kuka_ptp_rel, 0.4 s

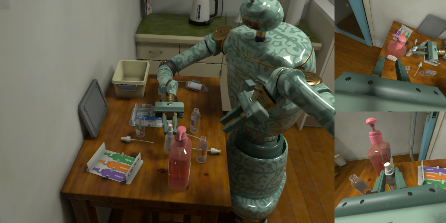R joints 73 24 -64 104 -135 40 -7, 592 83 892, 41 86 -30, 91 -42 5, 25. L joints 99 78 -46 127 -117 94 -1, 515 293 1051, 64 -30 -70, -42 -91 0, 31. Torso joints 166. Base. Camera 993 817 1618, -37 -70 -60, -89 46 1

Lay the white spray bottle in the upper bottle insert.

R: PTP_REL {A1 28.88, A2 4.26, A3 -9.54, A4 1.89, A5 10.75, A6 25.68, A7 -22.82}
R: GRIP(21.3)
L: PTP_REL {A1 0.04, A2 -0.09, A3 -0.03, A4 -0.01, A5 -0.09, A6 0.08, A7 0.02}
